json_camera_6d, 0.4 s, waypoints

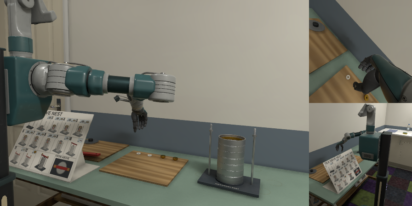R -100 140 1181, -3 99 11, 13 -10 99, 46, tips 15 17 124, 21 77 126, 4 77 125, -12 78 121, -28 79 109. Base. Camera 416, 2 -100 -10
{"arm": {"position": [-0.100, 0.140, 1.181], "rotation": [-0.991, -0.042, 0.124, 0.128, -0.103, 0.986], "gripper": 0.046, "thumb": [0.015, 0.017, 0.124], "index": [0.021, 0.077, 0.126], "middle": [0.004, 0.077, 0.125], "ring": [-0.012, 0.078, 0.121], "little": [-0.028, 0.079, 0.109]}, "base": [0.000, 0.000, 0.000]}

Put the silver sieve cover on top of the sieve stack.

{"arm": {"position": [-0.221, 0.165, 1.269], "rotation": [-0.999, -0.033, 0.019, 0.022, -0.105, 0.994], "gripper": 0.045, "thumb": [0.015, 0.017, 0.124], "index": [0.021, 0.077, 0.126], "middle": [0.004, 0.078, 0.125], "ring": [-0.012, 0.078, 0.121], "little": [-0.028, 0.079, 0.109]}, "base": [0.000, 0.000, 0.000]}
